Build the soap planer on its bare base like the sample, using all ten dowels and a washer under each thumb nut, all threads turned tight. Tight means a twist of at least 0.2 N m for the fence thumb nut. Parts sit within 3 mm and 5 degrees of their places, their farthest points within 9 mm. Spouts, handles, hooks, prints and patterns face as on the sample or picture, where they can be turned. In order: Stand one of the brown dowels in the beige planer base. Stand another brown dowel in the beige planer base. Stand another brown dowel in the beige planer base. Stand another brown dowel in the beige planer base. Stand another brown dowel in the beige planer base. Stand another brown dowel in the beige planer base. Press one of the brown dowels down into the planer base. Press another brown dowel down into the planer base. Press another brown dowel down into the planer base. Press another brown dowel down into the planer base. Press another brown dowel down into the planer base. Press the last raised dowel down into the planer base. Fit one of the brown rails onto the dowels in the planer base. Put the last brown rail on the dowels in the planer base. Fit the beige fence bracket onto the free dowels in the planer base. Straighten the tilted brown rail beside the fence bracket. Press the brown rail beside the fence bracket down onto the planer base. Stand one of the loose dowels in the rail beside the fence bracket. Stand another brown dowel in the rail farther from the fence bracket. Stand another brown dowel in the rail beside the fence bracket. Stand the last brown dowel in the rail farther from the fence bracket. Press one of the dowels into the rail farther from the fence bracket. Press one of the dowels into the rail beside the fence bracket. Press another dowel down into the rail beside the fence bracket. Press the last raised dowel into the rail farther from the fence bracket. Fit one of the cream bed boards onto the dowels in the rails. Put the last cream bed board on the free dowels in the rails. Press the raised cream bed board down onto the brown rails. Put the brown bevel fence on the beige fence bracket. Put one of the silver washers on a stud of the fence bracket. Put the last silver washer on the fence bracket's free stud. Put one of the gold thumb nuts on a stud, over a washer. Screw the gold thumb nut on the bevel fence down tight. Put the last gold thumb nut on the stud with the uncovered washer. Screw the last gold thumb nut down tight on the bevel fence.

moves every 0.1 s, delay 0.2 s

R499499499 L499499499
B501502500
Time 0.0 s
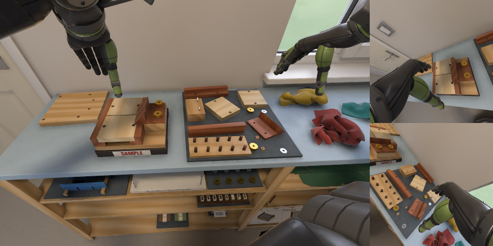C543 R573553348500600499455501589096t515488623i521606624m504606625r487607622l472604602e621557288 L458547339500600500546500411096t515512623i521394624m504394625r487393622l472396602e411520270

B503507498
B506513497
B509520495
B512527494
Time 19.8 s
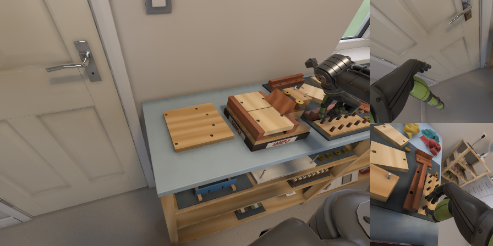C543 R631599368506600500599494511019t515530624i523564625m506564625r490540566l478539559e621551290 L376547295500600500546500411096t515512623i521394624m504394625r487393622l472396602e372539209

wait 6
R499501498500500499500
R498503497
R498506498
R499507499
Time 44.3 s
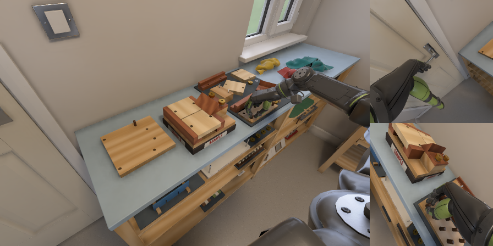C543 R575617388495600502408494539005t515537624i524557625m506558624r490540565l479539559e610559308 L376547295500600500546500411096t515512623i521394624m504394625r487393622l472396602e372539209

Ri500499500r500500497
Rr500500497l500501498
Rm500499500r500500498
Rl500501499
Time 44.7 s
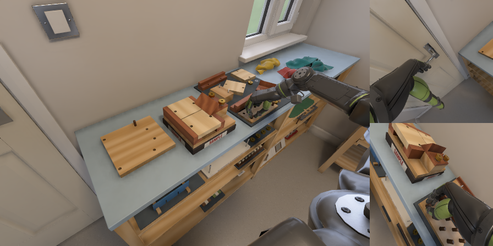C543 R575617388495600502408494539004t516538623i524556625m506557625r490540562l479539556e610559308 L376547295500600500546500411096t515512623i521394624m504394625r487393622l472396602e372539209

Rr500501499
R500496499
R500493499
R498486499
R496478498
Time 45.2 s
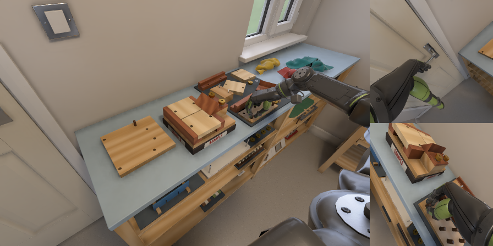C543 R575617388495600502408494539004t516538623i524556625m506557625r490541561l478540555e610559308 L376547295500600500546500411096t515512623i521394624m504394625r487393622l472396602e372539209

R489472496
R477469494500499500500t500501500l501500499
R467466492
R461463491
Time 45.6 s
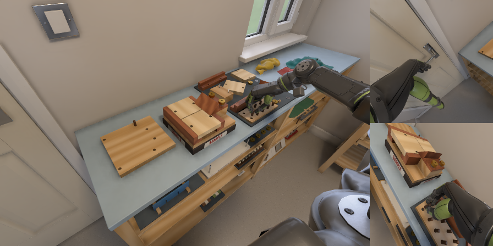C543 R571608388495600502408494539004t516538623i524556625m506557625r490541561l478540555e610557307 L376547295500600500546500411096t515512623i521394624m504394625r487393622l472396602e372539209

R459462491m500499499e497493505
R458463490e495493508
R457466490e493495510
R455470489t500502500
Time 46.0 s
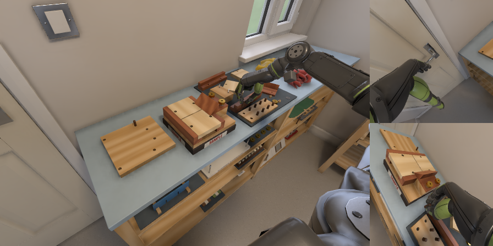C543 R555593384495600502408494539004t516538623i524556625m506557625r490541560l479540555e609555309 L376548295500600500546500411096t515512623i521394624m504394625r487393622l472396602e372539209

R451475489
R448485488
R447493488i500499500
R446500488m500498500
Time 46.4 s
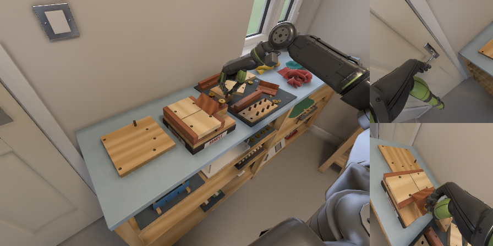C543 R534581380495600502408494539004t516538624i524556625m506557624r490541560l479540555e603553315 L376547295500600500546500411096t515512623i521394624m504394625r487393622l472396602e372539209

R446505488e479499518
R447510488e477499518
R448512488t500502499i499498499
R449514488t500503499
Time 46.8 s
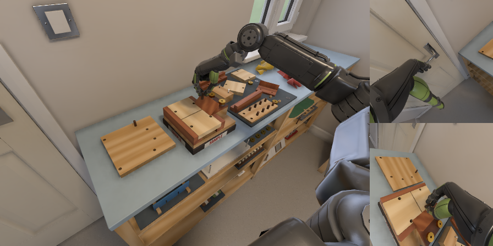C543 R511582375495600502408495539003t516538624i524556625m506557625r490541560l479540555e593553323 L376548295500600500546500411096t515512623i521394624m504394625r487393622l472396602e372539209

R449514489
R449515489i500499500
R448515489e462503516
R449515489e461502514
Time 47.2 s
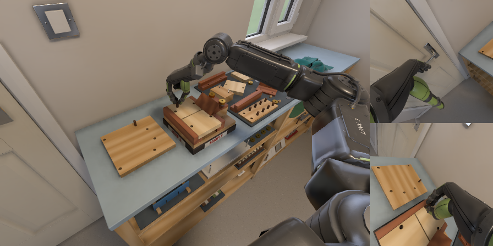C543 R489589370495600502408495538003t515538624i523555625m506556625r490541560l479540555e579555331 L376547295500600500546500411096t515512623i521394624m504394625r487393622l472396602e372539209

R449515488e459503512
R449515488
R449515489501499501500
R450515489
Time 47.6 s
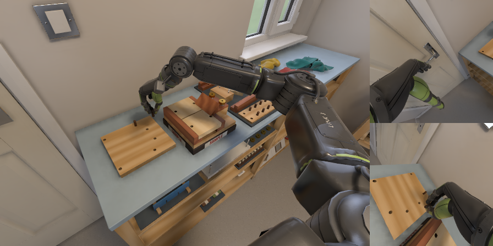C543 R463596365495600502408495539003t515538624i524555625m506556625r490541560l479540555e562557336 L376547294500600500546500411096t515512623i521394624m504394625r487393622l472396602e372539209

R450515489
R449515489
R452515489e453506495
R457514490e456503493
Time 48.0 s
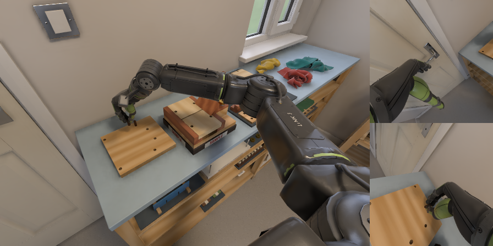C543 R444603361495600502408494538003t515538624i524555625m506556625r490541560l479540555e541561337 L376547294500600500546500411096t515512623i521394624m504394625r487393622l472396602e372539209

R466513493
R476513495
R487512497
R496509498
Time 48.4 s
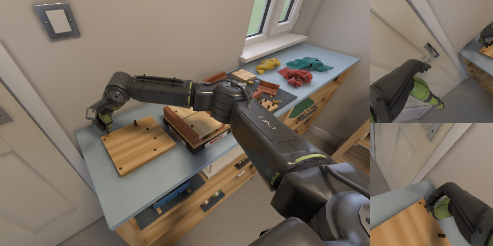C543 R426609357495600502408494538003t515538624i524555625m506556625r490541560l479540555e526563334 L376548294500600500546500411096t515512623i521394624m504394625r487393622l472396602e373539209

R501505499
hold
hold
R501499500
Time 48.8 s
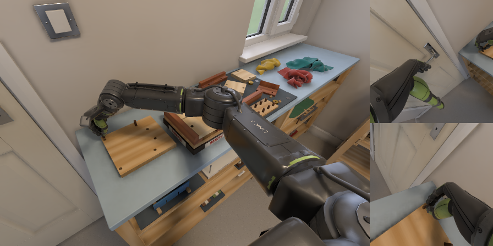C543 R424613357494600503408494538003t515538624i524555625m506556625r490541560l479540555e524564333 L376547294500600500546500411096t515512623i521394624m504394625r487393622l472396602e372539209

hold
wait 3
R503499499
hold
hold
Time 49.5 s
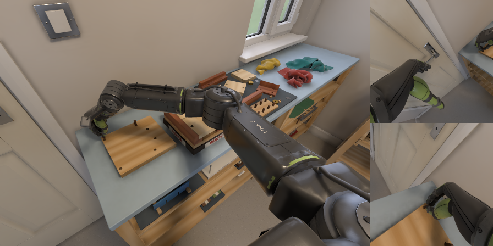C543 R424613357494600503408494538003t515538624i524555625m506556625r490541560l479540555e525564333 L376547294500600500546500411096t515512623i521394624m504394625r487393622l472396602e373539209

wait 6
R501500499
R500502498499500500500
R500504498
R501504499
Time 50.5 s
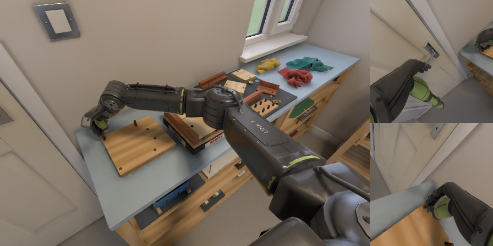C543 R424614356494600502408494538003t515538624i524555625m506556625r490541560l479540555e525565333 L376547294500600500546500411096t515512623i521394624m504394625r487393622l472396602e372539209

R501504500
R501503500
hold
hold
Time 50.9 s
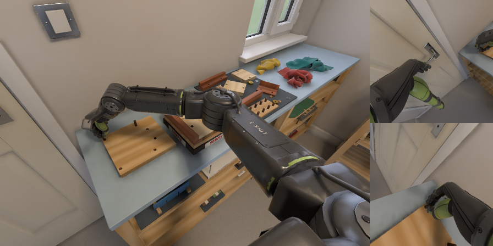C543 R424616356494600502408494538003t516538624i524555625m506556625r490541560l479540555e524566333 L376547294500600500546500411096t515512623i521394624m504394625r487393622l472396602e372539209

hold
Rt500501500i500499500
Rt500499500i500501500m500499500
Rt500498500i500502500m500502500
Rt500496500i500505500m500505500
Rt500493500i500508500m500507500r500500501l500500501
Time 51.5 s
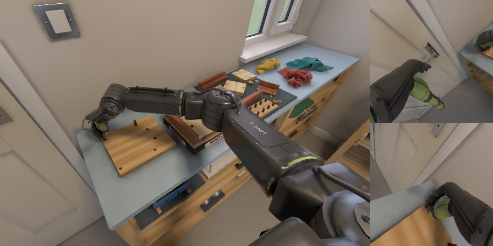C543 R424616356495600502408494538004t516537624i524556625m506557625r490541560l479540555e524566333 L376547295500600500546500411096t515512623i521394624m504394625r487393622l472396602e372539209

Rt500495500r500500502l500499502
Rt500496500l500498503
Rr500500502l500499503
Rt500499501r500500502
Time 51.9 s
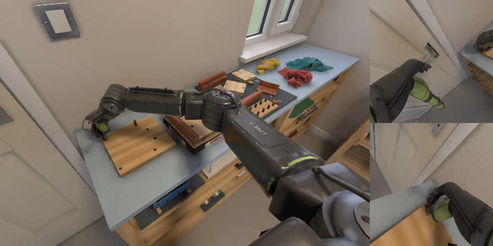C543 R424616356495600502408494538018t515531624i524564625m506563625r490541562l479539557e524566333 L376547294500600500546500411096t515512623i521394624m504394625r487393622l472396602e373539209

Rl500500502
Rr500500502
hold
Rr500499501
R502494499r500499501
R502485499
R506478501500502501500
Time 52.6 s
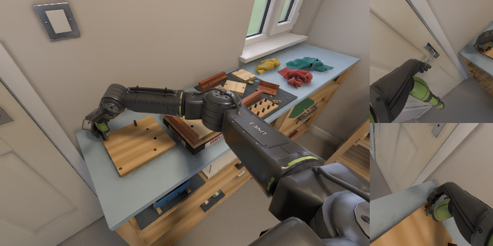C543 R424616356495600502408494538019t515530625i524564625m506564625r490540566l478539560e524566333 L376547294500600500546500411096t515512623i521394624m504394625r487393622l472396602e373539209

R514476504500505501500
R526478507500510500500
R536482510500515500500e529487508
R542486511500518500500e533489507
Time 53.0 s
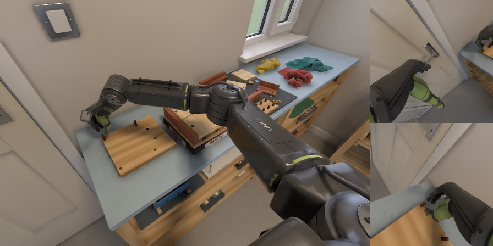C543 R429606358494600502411494545019t515530625i524564625m506564625r490540566l478539560e530561335 L376547294500600500546500411096t515512623i521394624m504394625r487393622l472396602e373539209

R544487512500518500500e533492505
R544487512500518500500e532493503
R543487512500519500500e530493501
R543487512499519499500e528492500 Le500500501
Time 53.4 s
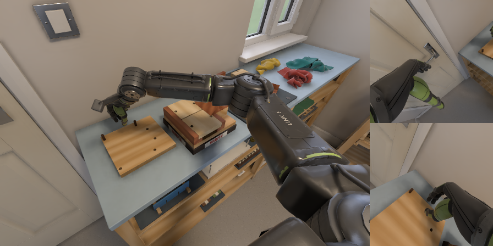C543 R447601363495600504426493567019t515530625i524564625m506564625r490540566l478539560e545557338 L376547294500600501546500411096t515512623i521394624m504394625r487393622l472396602e372539209

R543487512499518499500e528493499
R544488512500518499500e527495498
R543485513500518500500e526492497
R543487512500518500500e524492496
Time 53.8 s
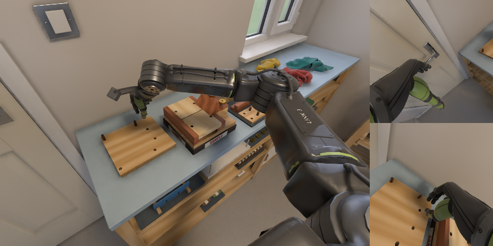C543 R466596369496600505448494585019t515530625i524564625m506564625r490540566l478539560e558554337 L376547294500600500546500411096t515512623i521394624m504394625r487393622l472396602e372539209

R543487512500518500500
R543488512500518499500
R543488512499518499500
R543488512500519500500
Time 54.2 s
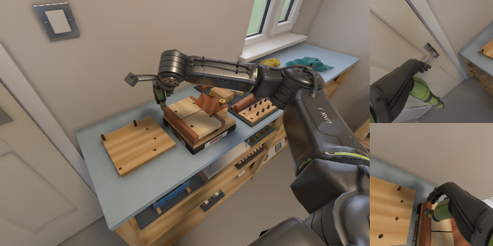C543 R484590375498600506473494596019t515530625i524564625m506564625r490540566l478539560e568552335 L376547294500600500546500411096t515512623i521394624m504394625r487393622l472396602e372539209

R543487512500519500500
R543488512500518499500e519494493
R544491512500518499500e517494493
R543494512500518499500e516496493
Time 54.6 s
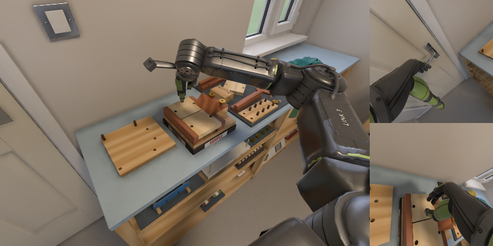C543 R502586380500600506500494600019t515530625i524564625m506564625r490540566l478539560e577550332 L376547295500600500546500411096t515512623i521394624m504394625r487393622l472396602e372539209

R543495512500518500500e515498493
R543497512500518500500e514498493
R543499512500519500500
R543500512500519500500
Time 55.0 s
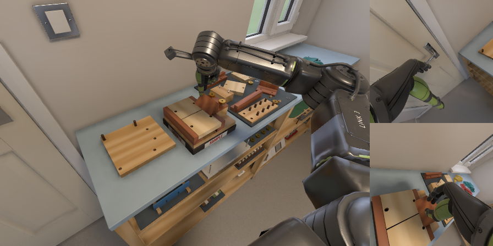C543 R521584386501600506527494596019t515530625i524564625m506564625r490540566l478539560e584549329 L376547295500600500546500411096t515512623i521394624m504394625r487393622l472396602e372539209

R543502512500518499500
R543506512500518499500
R543510512500518500500
R542515513500518500500
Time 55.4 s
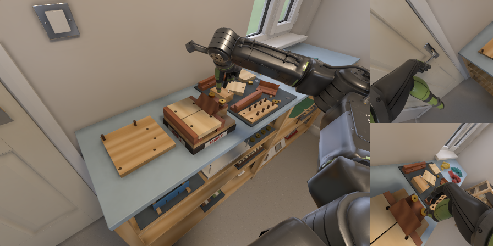C543 R540585392503600505553494585019t515530625i524564625m506564625r490540566l478539560e589550326 L376547295500600500546500411096t515512623i521394624m504394625r487393622l472396602e372539209

R542521512500519499500
R542526512500518499500
R542529512500518500500e504505498
R539529511501517500500
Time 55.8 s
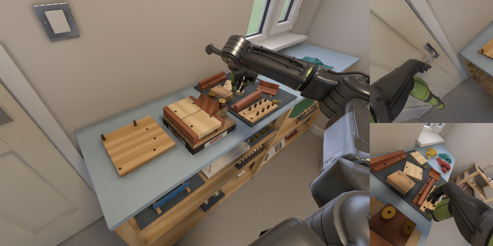C543 R558594397505600503574494567019t515530625i524564625m506564625r490540566l478539560e592553324 L376547295500600500546500411096t515512623i521394624m504394625r487393622l472396602e372539209

R535526509501515500500
R527524507500512499500
R518520505500508499500
R510515503501504500500
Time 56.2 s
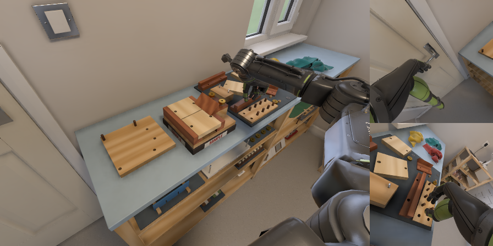C543 R574608402506600502588494547019t515530625i524564625m506564625r490540566l478539560e592556324 L376547295500600500546500411096t515512623i521394624m504394625r487393622l472396602e372539209

R505510500
R501505499
hold
hold
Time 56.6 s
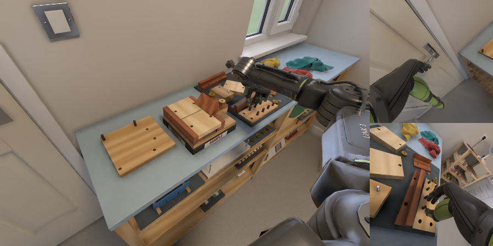C543 R576612403506600503589494545019t515530625i524564625m506564625r490540566l478539560e592558324 L376547295500600500546500411096t515512623i521394624m504394625r487393622l472396602e372539209

hold
hold
hold
R498498499
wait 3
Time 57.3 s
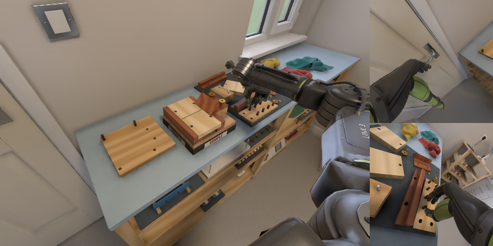C543 R575612403506600503589494546019t515530625i524564625m506564625r490540566l478539560e591558325 L376547295500600500546500411096t515512623i521394624m504394625r487393622l472396602e372539209

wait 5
R500501498499501500500
R501503498
R500506498
R500507499
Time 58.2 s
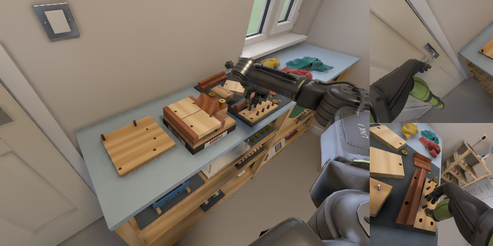C543 R575613402506600502589494545019t515530625i524564625m506564625r490540566l478539560e591558325 L376547295500600500546500411096t515512623i521394624m504394625r487393622l472396602e372539209

R500508499
R500507499
R500505499
R500503499
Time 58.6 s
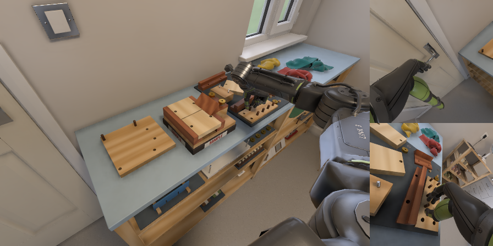C543 R575617402506600502589494545019t515530625i524564625m506564625r490540566l478539560e591560325 L376547295500600500546500411096t515512623i521394624m504394625r487393622l472396602e372539209

hold
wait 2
Rt500506500i500495500m500496500
hold
Rt500506500i500495500m500496500
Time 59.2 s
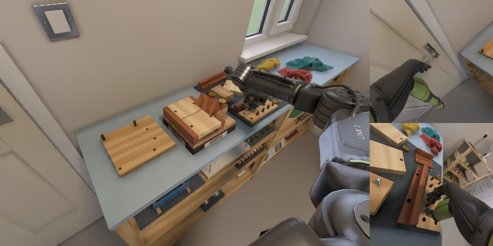C543 R575618402506600502589494545018t515530625i524564625m506564625r490540566l478539560e591560325 L376547295500600500546500411096t515512623i521394624m504394625r487393622l472396602e372539209

Ri500496500m500496500
Rt500504498i500498499m500498499r500500499l501500499
Rt500501500i500498500m500498500r499500500l501500500
Rt500504499i500498500m500499500r500500499l500500499
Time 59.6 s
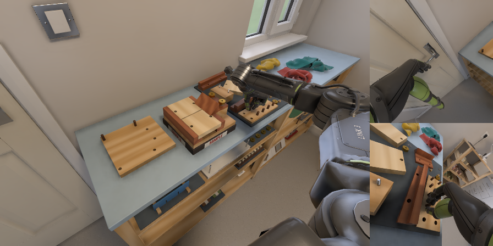C543 R575618402506600502589494545006t515537625i524557626m506558625r490540566l478539560e591560325 L376547295500600500546500411096t515512623i521394624m504394625r487393622l472396602e372539209

Rm500499500r500500498l500501498
Rt500504499r500500497l500500498
Ri499498499m500498499r500500497l500500498
Rr500501498l500501498
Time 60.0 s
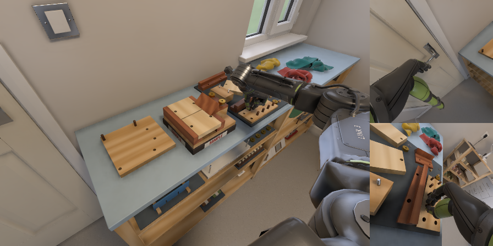C543 R575618402506600502589494545003t515539624i524556626m506558625r490540564l479539557e591560325 L376547295500600500546500411096t515512623i521394624m504394625r487393622l472396602e372539209

R500496499t500502499
R500493499
R499486499500499500500t500503499
R497479498500498500500t500504499r500500499
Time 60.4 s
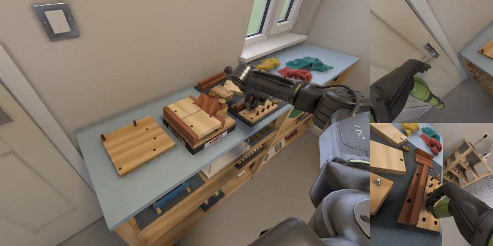C543 R575617402506600502589494545003t515539624i523556625m506557625r490541562l478540556e591560325 L376547295500600500546500411096t515512623i521394624m504394625r487393622l472396602e372539209

R490472496500494500500
R480468493500487500500
R471465491500481500500e508487495
R464465489500477500500e507487496
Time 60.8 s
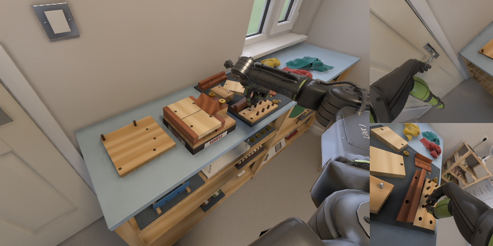C543 R572608401506600502586494551003t515539624i523556625m506557625r490541561l478540556e593557324 L376547295500600500546500411096t515512623i521394624m504394625r487393622l472396602e372539209

R460465488500474500500e504489497
R459466488500473500500e502490498
R458468488500472500500
R456472487500471501500
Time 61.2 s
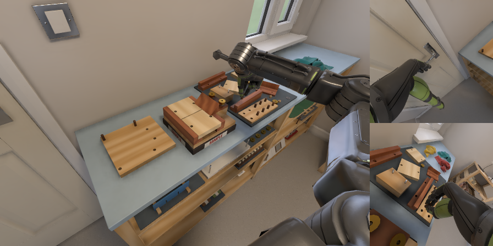C543 R556593397505600504563494578003t515539624i523556625m506557625r490541561l478540555e595551322 L376547295500600500546500411096t515512623i521394624m504394625r487393622l472396602e372539209

R454476486500470501500
R453483486500470500500
R453489487499470500500
R454494487499469501500
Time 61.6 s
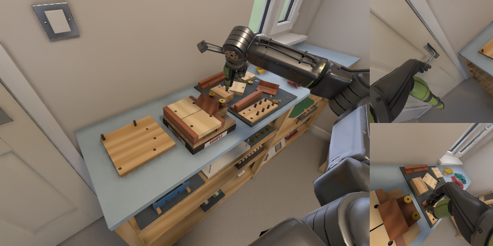C543 R537582392502600506523494597003t515539624i523556625m506557625r490541561l478540555e593549323 L376547295500600500546500411096t515512623i521394624m504394625r487393622l472396602e372539210

R454498487500469501500
R454501486500470501500e490498506
R454505486500470500500
R454508487500470500500
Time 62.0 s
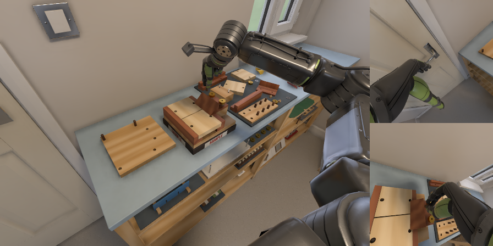C543 R516580386500600505478495597003t515539624i523556625m506557625r490541561l478540555e589549326 L376547295500600500546500411096t515512623i521394624m504394625r487393622l472396602e372539210

R454512487500469501500
R454514487500469501500
R454516487500470501500
R454520487500470500500
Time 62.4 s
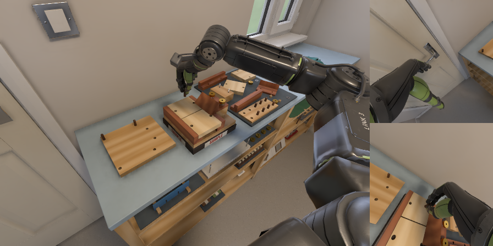C543 R496584381497600504437495577003t515539624i523556625m506557625r490541561l478540555e581551331 L376547295500600500546500411096t515512623i521394624m504394625r487393622l472396602e372539210

R457525488500471500500
R460530489501473501500e469516509
R465533490501476501500e470515507
R470533491500479501500
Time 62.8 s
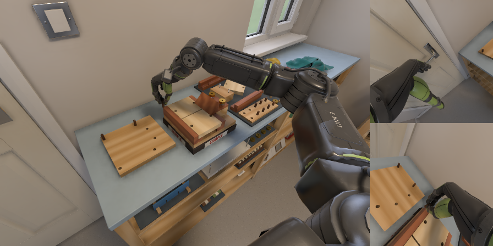C543 R476594375496600502410495543003t515539624i523556625m506557625r490541561l478540555e568557335 L376547295500600500546500411096t515512623i521394624m504394625r487393622l472396602e372539209

R477530493500484500500
R484525495501489500500
R492517497501494501500
R498510498
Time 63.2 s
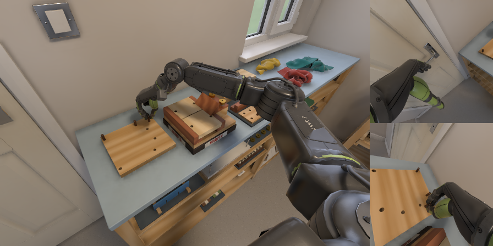C543 R463610372495600501401495514003t515539624i523556625m506557625r490541561l478540555e558564336 L376547294500600500546500411096t515512623i521394624m504394625r487393622l472396602e372539209

R501505499
hold
hold
R501499500
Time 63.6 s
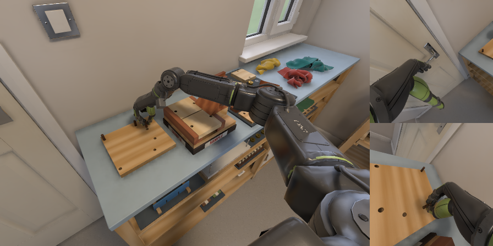C543 R462613371494600501401494513003t515539624i523556625m506557625r490541561l478540555e557566336 L376547294500600500546500411096t515512623i521394624m504394625r487393622l472396602e372539209

hold
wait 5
R501500498502500501500
R501502497504500501500
R501505498503500501500
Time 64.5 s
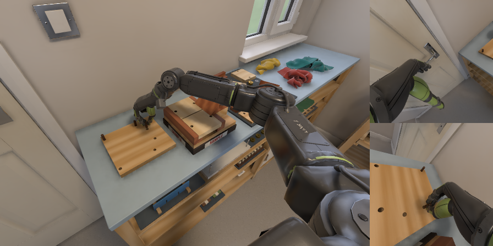C543 R462613371494600502401494513003t515539624i523556625m506557625r490541561l478540555e557566336 L376547294500600500546500411096t515512623i521394624m504394625r487393622l472396602e372539209

R501505499
R501505500
R501503500
R501501499
